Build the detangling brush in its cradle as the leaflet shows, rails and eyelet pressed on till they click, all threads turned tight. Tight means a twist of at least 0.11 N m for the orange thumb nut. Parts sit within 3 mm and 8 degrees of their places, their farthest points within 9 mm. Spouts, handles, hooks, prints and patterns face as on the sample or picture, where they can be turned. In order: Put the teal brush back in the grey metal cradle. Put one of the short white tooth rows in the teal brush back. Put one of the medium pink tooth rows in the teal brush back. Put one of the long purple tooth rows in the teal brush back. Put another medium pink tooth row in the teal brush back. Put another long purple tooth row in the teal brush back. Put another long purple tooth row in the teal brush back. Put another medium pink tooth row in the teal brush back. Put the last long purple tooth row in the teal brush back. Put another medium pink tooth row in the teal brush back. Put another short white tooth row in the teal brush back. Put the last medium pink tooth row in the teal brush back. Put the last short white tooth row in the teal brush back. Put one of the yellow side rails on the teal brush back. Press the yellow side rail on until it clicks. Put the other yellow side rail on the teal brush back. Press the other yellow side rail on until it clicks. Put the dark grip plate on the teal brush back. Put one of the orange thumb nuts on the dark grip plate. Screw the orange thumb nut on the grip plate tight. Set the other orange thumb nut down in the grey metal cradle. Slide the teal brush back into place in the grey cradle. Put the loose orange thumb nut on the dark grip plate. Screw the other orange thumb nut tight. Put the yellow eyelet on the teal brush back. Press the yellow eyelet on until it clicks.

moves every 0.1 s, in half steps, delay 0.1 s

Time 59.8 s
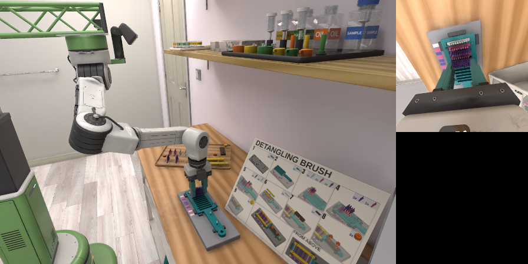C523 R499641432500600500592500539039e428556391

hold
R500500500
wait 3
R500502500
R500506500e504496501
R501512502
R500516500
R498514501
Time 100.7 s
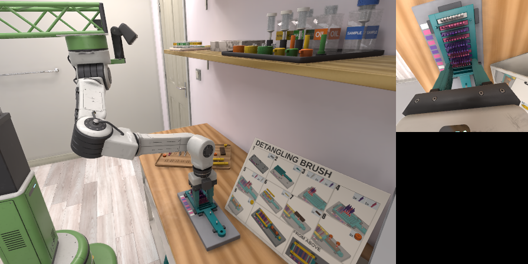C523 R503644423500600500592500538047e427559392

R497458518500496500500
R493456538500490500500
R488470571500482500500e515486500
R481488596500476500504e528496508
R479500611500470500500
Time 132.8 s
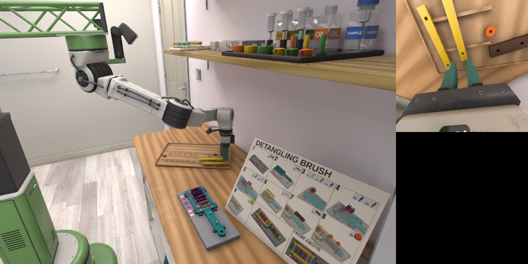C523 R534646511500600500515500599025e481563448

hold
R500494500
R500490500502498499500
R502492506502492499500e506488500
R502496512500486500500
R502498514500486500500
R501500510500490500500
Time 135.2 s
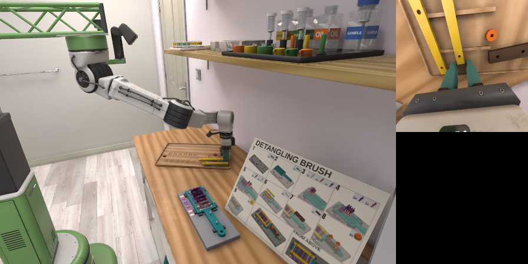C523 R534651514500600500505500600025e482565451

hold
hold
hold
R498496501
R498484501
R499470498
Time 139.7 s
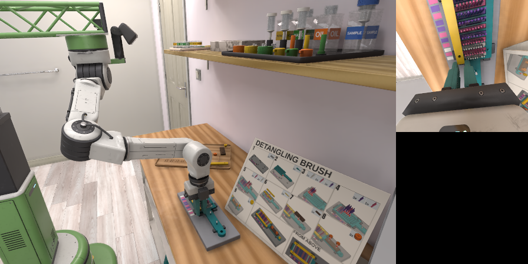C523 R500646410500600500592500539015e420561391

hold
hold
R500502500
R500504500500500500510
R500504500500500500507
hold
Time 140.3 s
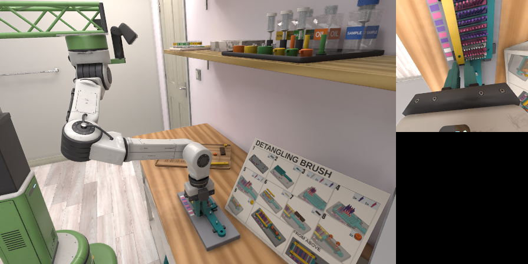C523 R500646410500600500592500539015e420561391

hold
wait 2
R500496500
R500484500
R499470502
R493456512e495472489
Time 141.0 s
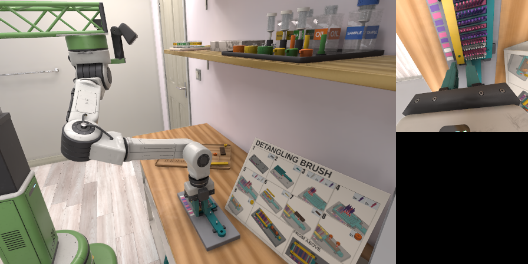C523 R500645410500600500592500539022e420560390

R484452530500500500478
R474466552
R468484566
R467496564
R473500550e496506501
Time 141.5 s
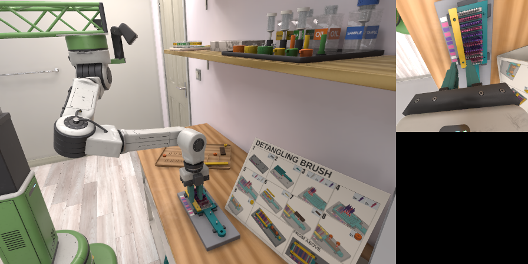C523 R494636421501600500592499539013e416558389

R484502532
R494504516
R497514505
R499524502
R498530501
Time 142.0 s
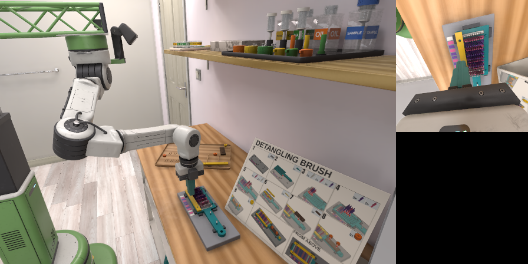C523 R491639427500600500592500539000e416560390

R500530500
R500526500
R500522500
R500520500
R500524500
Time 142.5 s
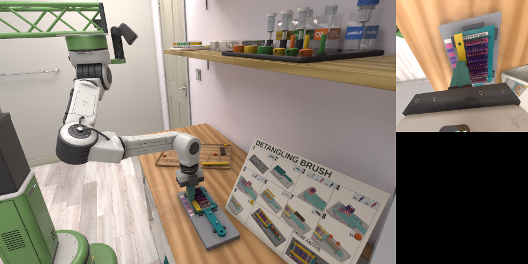C523 R491645427500600500592500539000e416564391

R500530500
R500532500
hold
R500534500
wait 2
R498518501e504500501
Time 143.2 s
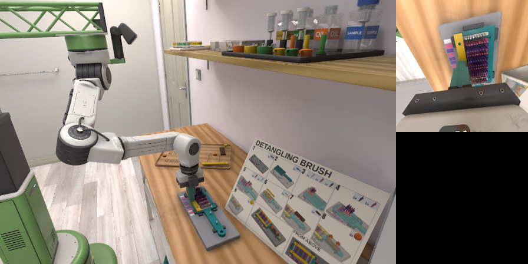C523 R491645427501600500592499539000e416564391

R500500500
R501472504500498500500
R508446512500494500500
R521450534500486500500
R536472556500476500524
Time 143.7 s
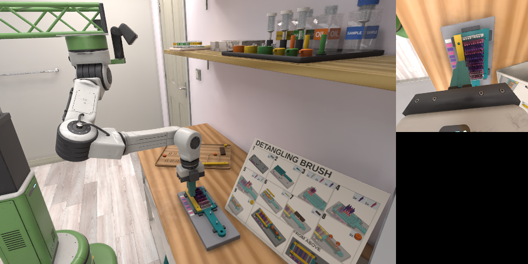C523 R493638429500600500591500542000e417561390

R548490577500466500500e582492521
R556496588500462500500
R559498591500460500500
R557498592500460500500
R557500592500460500500e590496550
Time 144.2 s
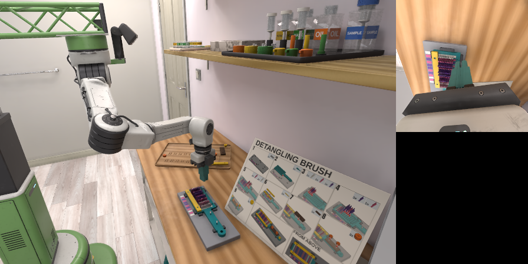C523 R507636452500600500571500571012e442559399

R559500593500462500500e590494556
R559500591499462498500e585494562
R557500592499460498500
R557498592500460500500
R557500592502460499500
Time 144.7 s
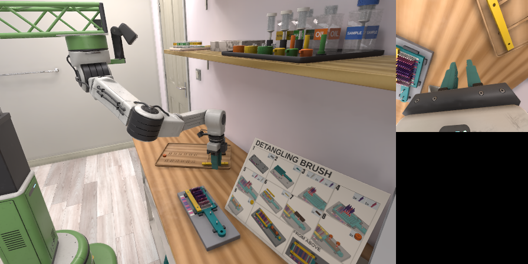C523 R522636477500600500542500591024e465558416

R559500591502460499500e568492582
R556502590500462500500e563490585
R551508581499466498500e551496581
R543518566499470498500e536508573
R531532547500478500500e522516558
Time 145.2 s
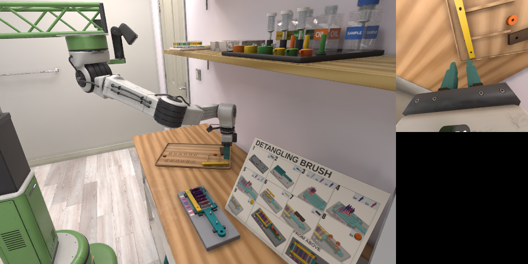C523 R536638498500600500510500599024e479557437

R520542532500486500500e514518546
R508538514
R501524504
R500510500
hold
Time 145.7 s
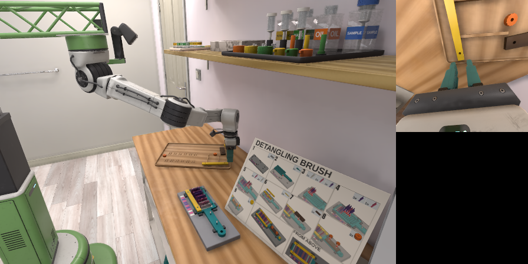C523 R538646502500600500504500600024e481561444

R500500500
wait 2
R500508500
R500516500
R500522500
R500520500
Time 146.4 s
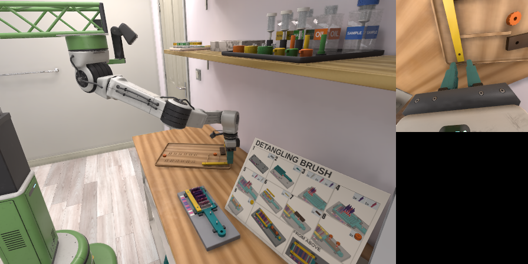C523 R539649503500600500504500600024e481563445

R500512500
hold
hold
R499500498502500499476
hold
hold
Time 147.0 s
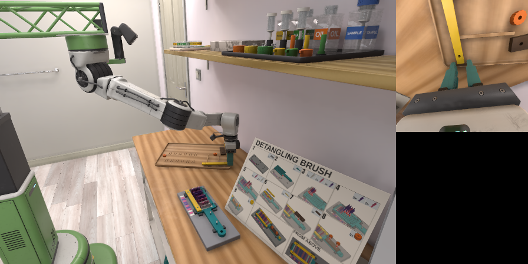C523 R539650502500600500504500600024e480564445

hold
hold
hold
R498492501
R498478501
R498458492500504500500e503474482
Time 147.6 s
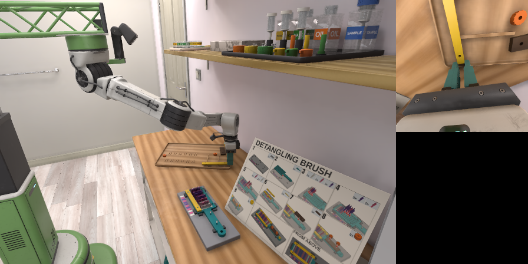C523 R538649502500600501504499600015e480563444

R496440480500508500500e501464468
R487438456500516500500
R475454432500526500500
R467474412500532500500
R463488405501536502500e448496417
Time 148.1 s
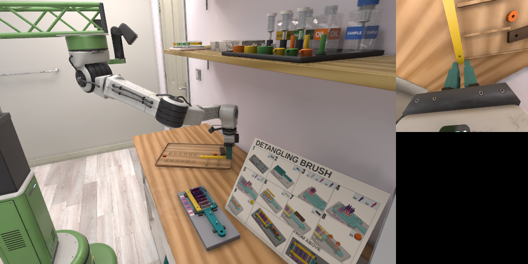C523 R535637492501600501518499598015e475557429

R458498402499538502500e445496422
R456500403498538501500
R457500404500538500500
R459500404500538500500
R460500401501538502500e432500441
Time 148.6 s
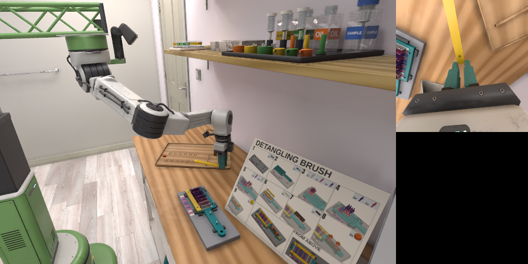C523 R524636466501600500550499586015e458558410

R462500401501538502500e434496447
R468498399500538500500e433496451
R472500400498538501500e435498459
R478500398498538501500e442498465
R482500397500536500500e445498471
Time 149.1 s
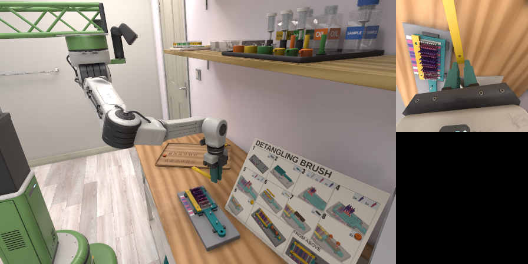C523 R516636440500600500577500564015e441557398

R490502403500534500500e456498478
R497506415500530500500e469500486
R501516435500524500500e486508496
R501528456500516500500e492514500
R501532475500510500500
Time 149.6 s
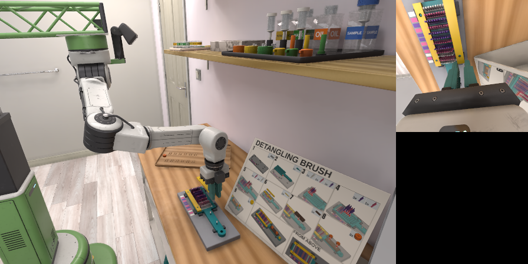C523 R514639418500600500591500541015e434559395

R501528489
R501516498
hold
hold
hold
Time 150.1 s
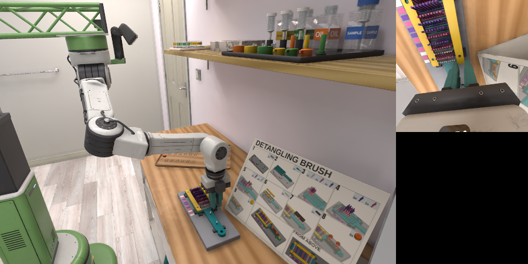C523 R515644416500600500592500539015e434561395

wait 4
R498502499500498500500
R497506497
R498508499
R500508500
hold
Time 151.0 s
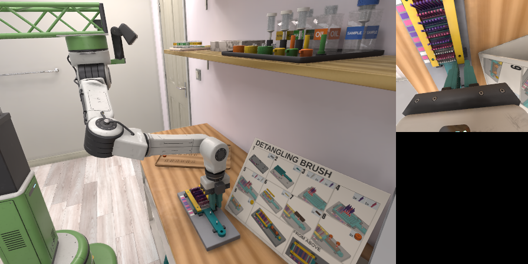C523 R514645416500600500592500539015e434562396

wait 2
R498500501
hold
R500502500
R500504500500500500510
R500504500500500500507
hold
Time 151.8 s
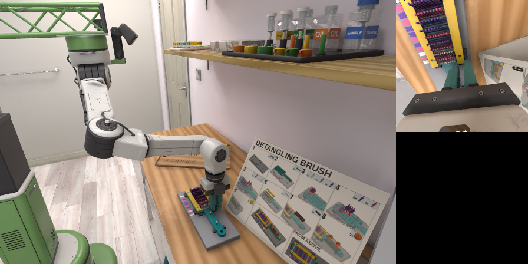C523 R514646416500600500592500539015e434562396

hold
hold
hold
R500496500
R500484500
R499470502
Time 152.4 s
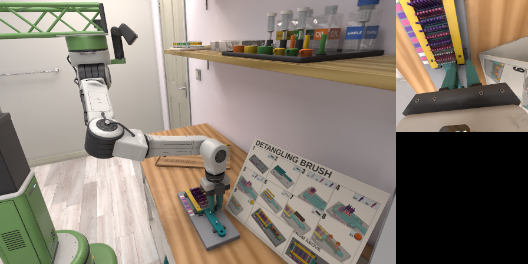C523 R514646416500600500592500539022e434562396

R494458514
R490454528498500501478e497474490
R482468551e498484494
R477486570500500500500
R477498570
